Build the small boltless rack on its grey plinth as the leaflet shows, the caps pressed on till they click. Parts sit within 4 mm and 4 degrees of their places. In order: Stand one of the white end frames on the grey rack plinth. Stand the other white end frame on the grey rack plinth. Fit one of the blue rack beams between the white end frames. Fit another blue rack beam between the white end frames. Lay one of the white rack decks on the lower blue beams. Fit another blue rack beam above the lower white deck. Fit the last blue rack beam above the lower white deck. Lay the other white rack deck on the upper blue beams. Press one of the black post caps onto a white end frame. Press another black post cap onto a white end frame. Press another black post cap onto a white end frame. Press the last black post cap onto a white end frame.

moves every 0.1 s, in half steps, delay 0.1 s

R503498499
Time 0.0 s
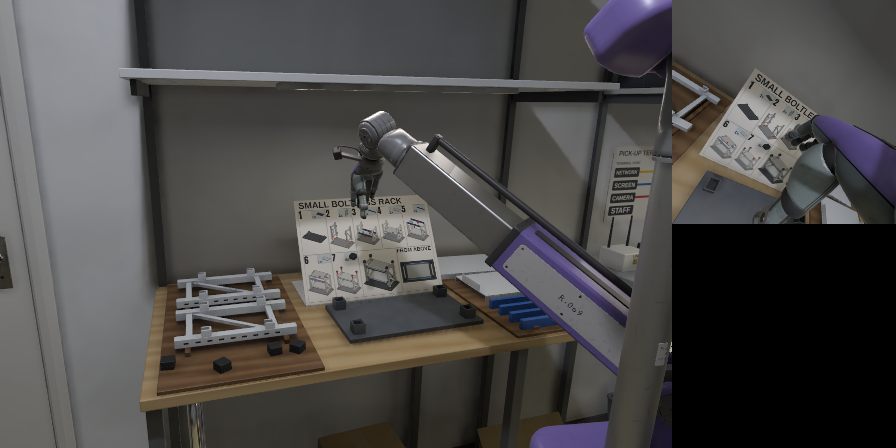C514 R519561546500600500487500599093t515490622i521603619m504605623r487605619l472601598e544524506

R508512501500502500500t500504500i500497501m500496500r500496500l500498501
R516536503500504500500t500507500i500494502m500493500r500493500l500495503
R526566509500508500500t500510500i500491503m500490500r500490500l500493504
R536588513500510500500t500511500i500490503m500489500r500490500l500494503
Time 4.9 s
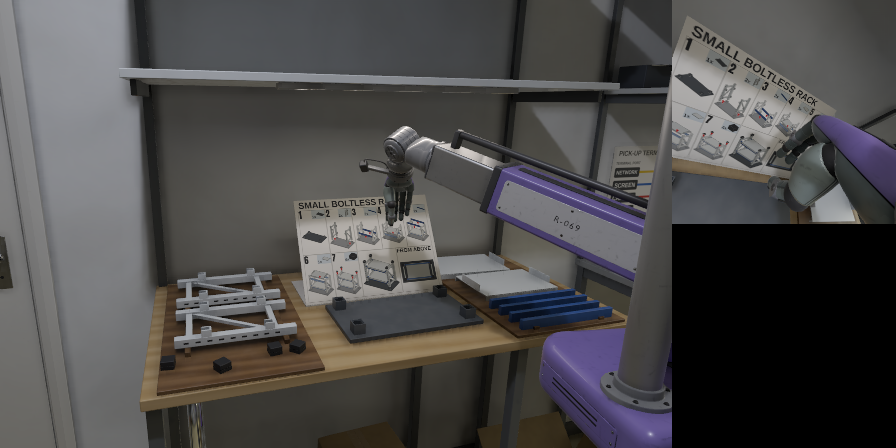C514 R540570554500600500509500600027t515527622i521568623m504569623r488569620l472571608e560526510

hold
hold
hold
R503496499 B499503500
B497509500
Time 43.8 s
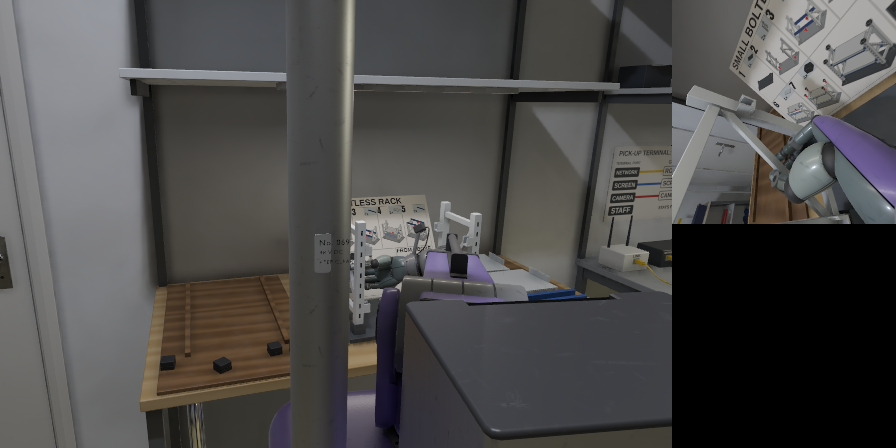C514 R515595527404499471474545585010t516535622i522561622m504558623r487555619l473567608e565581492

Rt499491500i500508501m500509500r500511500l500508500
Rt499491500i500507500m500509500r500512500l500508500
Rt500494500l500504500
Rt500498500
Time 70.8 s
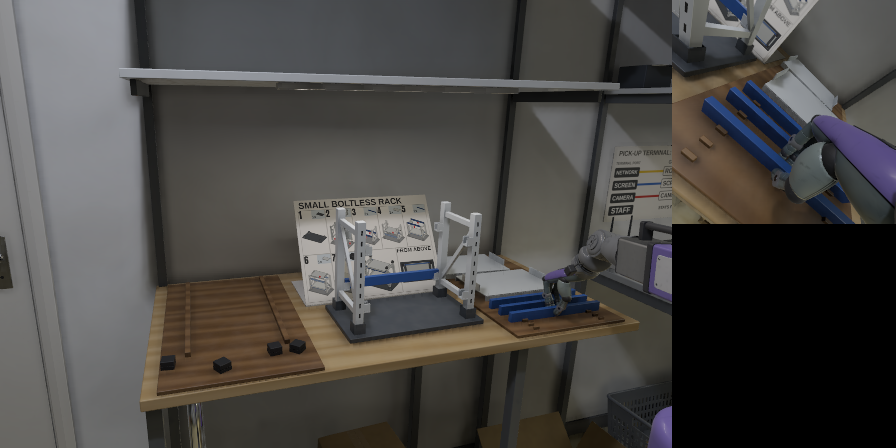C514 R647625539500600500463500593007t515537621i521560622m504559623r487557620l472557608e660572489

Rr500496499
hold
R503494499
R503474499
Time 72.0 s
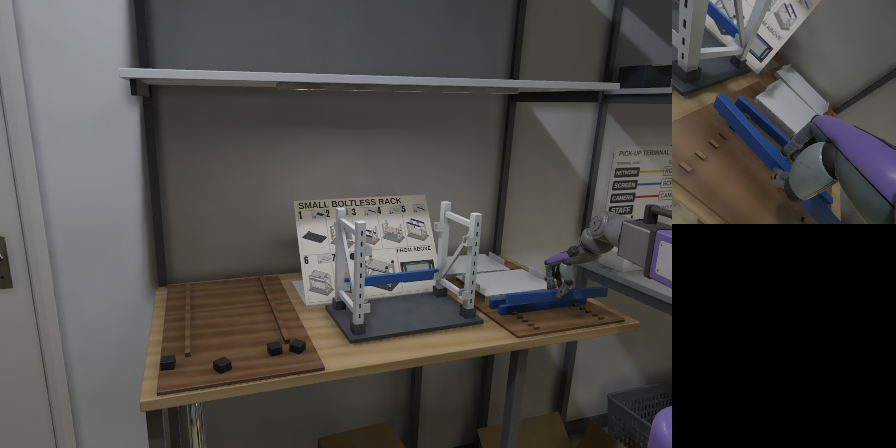C514 R647614539500600500464500593007t516538621i520561622m504558623r488555619l472557607e660563489

R482492490t499518492r500497499
R461486478
R436480463
R418476455
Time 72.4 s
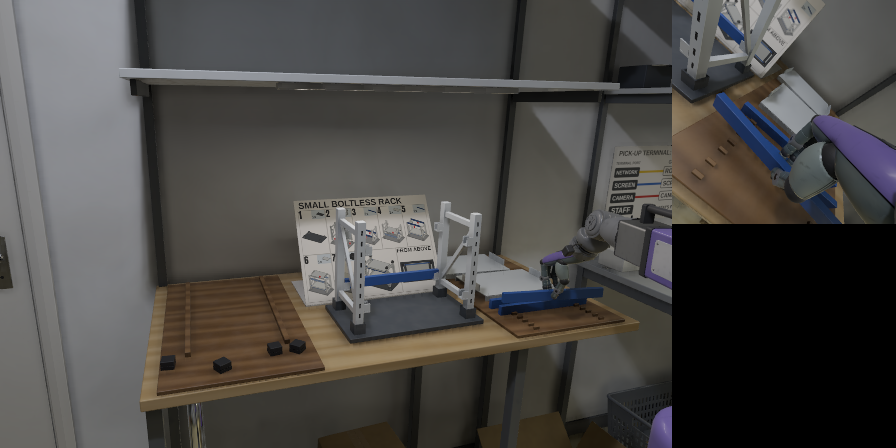C514 R639612535500600500464500593007t516538621i520561622m504558623r487555619l472557607e654561485

R409474452
R406474453501500498500
R406474453499500497500
R406474453499502497500
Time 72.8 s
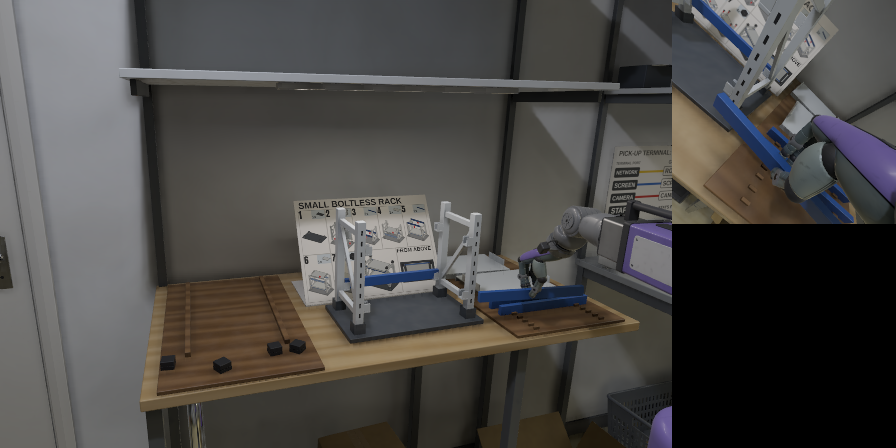C514 R620607525502600500464501593007t516538621i520561622m504558623r487555619l472557607e638557476

R405474455499504496500t498518492
R403474456499504496500
R404474459502504494500
R404474459502506494500
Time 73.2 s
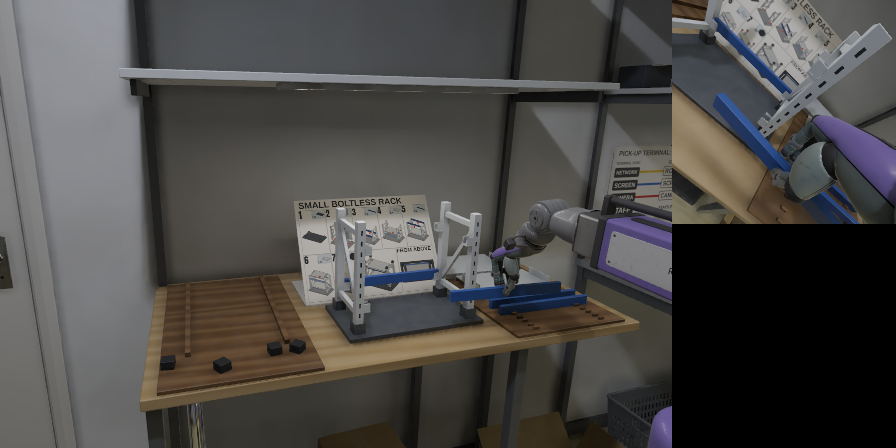C514 R600602516506600500467502594007t516538621i520561622m504558623r487555619l472557607e620553468

R404476459501506492500
R402474460501508492500
R401474462501508490500
R402474464501508490500t497518492
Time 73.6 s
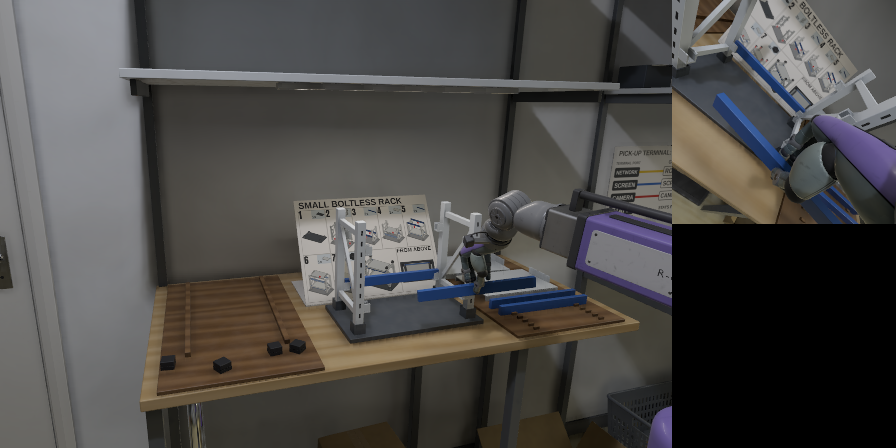C514 R579597507513599501473502596007t516538621i520561622m504558623r487555619l472557607e599549461

R407478475501508490500
R417480489501506490500
R434488513501500490500
R450496534501496492500
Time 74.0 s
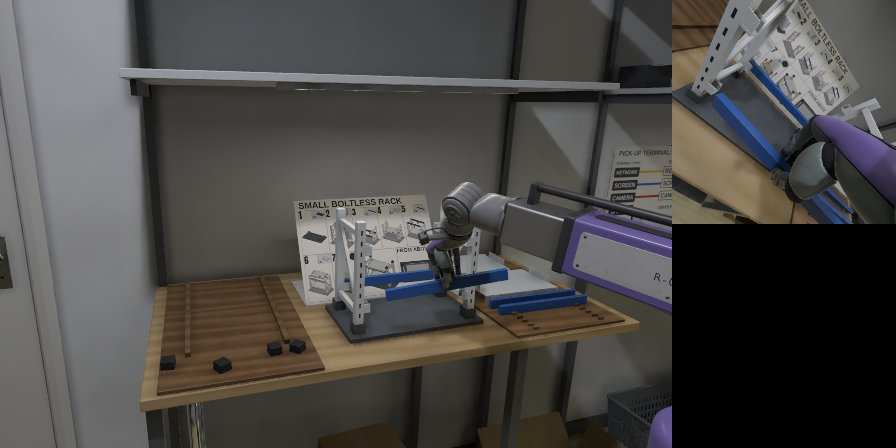C514 R564594504520598502477503597007t515538621i520561622m504558623r487555619l472557607e583546459

R465500541500494494500
R473500535499494496500
R487498521
hold
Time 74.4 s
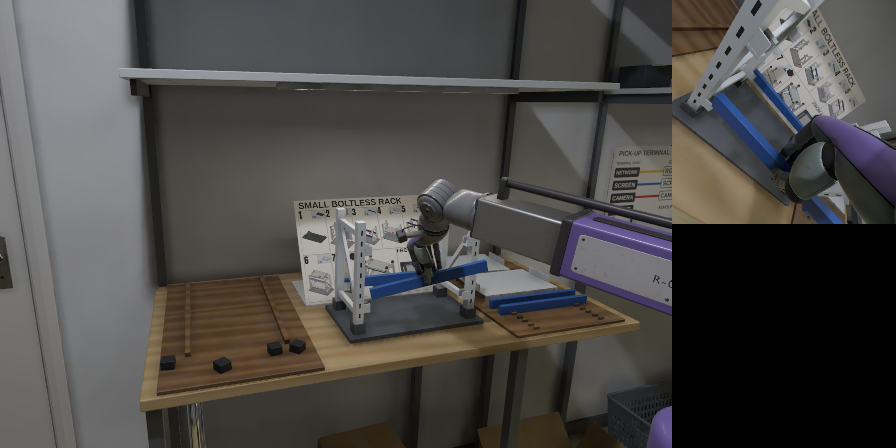C514 R556594512525597502473505596007t515538621i520561622m504558623r487555619l472557607e572546467

hold
Rt496517492m501491496r501497499
hold
hold
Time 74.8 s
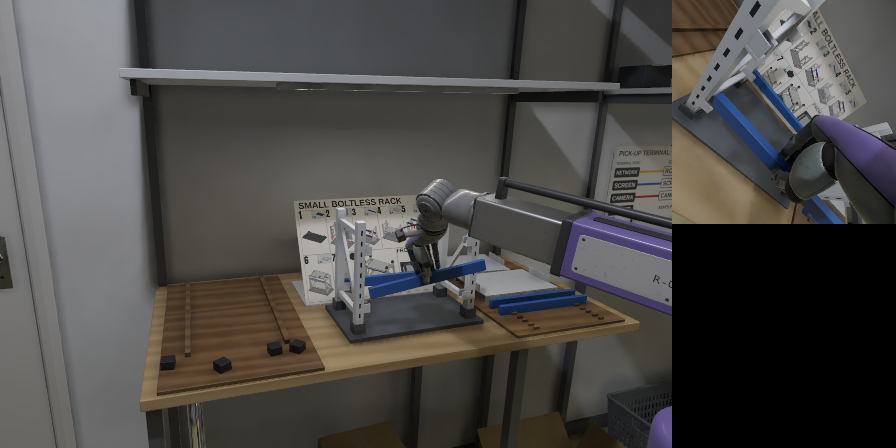C514 R556594512524597502473504596007t515537621i520560622m505558623r488555619l472557607e572546467

hold
hold
R504498499
hold
R503496499
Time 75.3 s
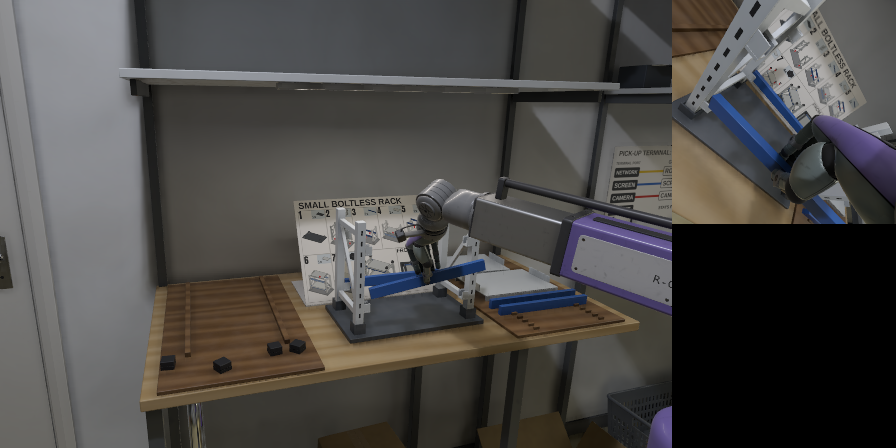C514 R556594512524597502473504596007t515537621i520560622m505558623r488555619l472557607e573546467

hold
hold
R496498511503494497500
R487500525504486495500
R482502534502480494500
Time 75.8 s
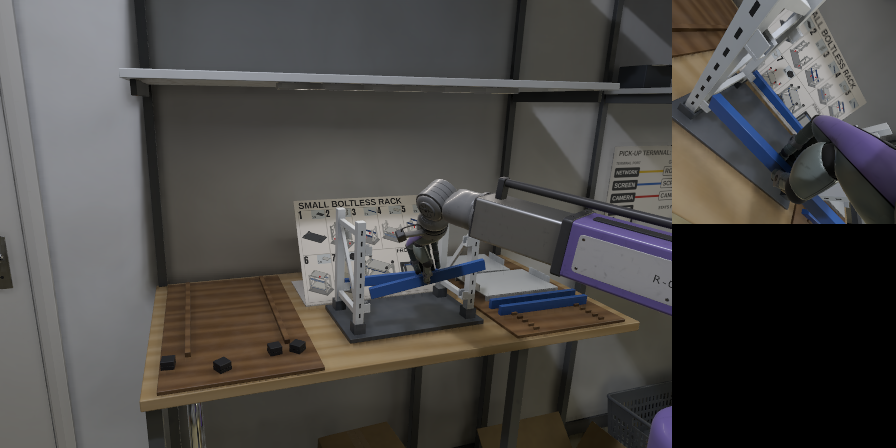C514 R555594514525597504470504595007t515537621i520560622m505558623r488555619l472557607e571546469

R484502535502478494500
R489506526503480497500
R494510517503484499500
R497518508500490500500
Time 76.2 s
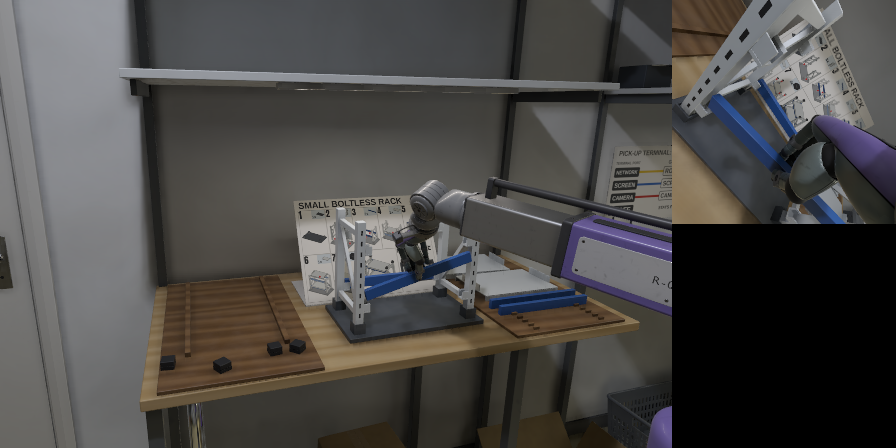C514 R552595520528596509458504591007t515537621i520560622m505558623r488555619l472557607e570547473

R499522502
R501514498
R503504497501500503500
hold
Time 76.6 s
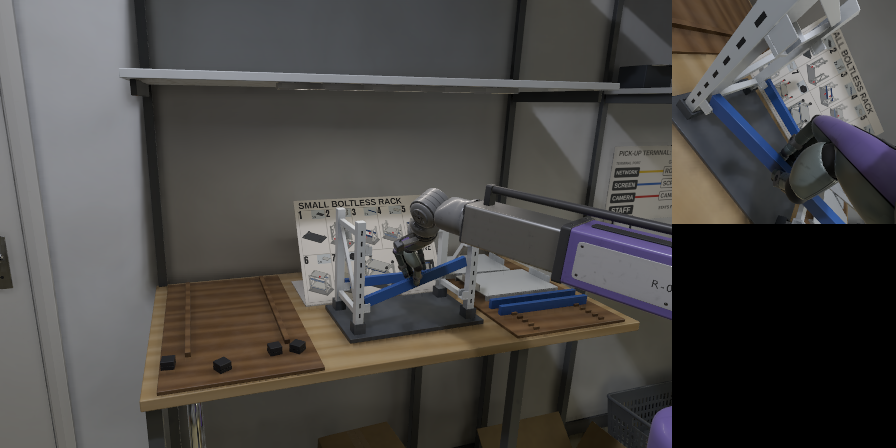C514 R551600521528596510454504589007t515537621i520560622m505558623r488555620l472557607e570551475

R503496499
hold
hold
R504506499497500508500
